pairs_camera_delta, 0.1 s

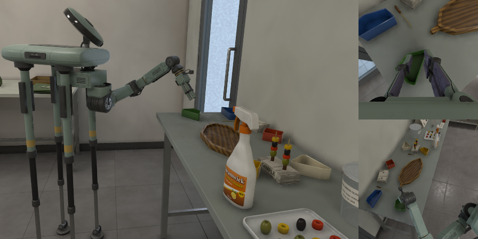R 83 -146 1778, 50 87 -2, -43 22 -88, 28. Base. Camera 1416, 5 -96 -27

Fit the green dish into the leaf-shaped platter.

position x=-8 y=+14 z=+4 rotation rx=-0.5 ry=+8.2 rz=+2.3
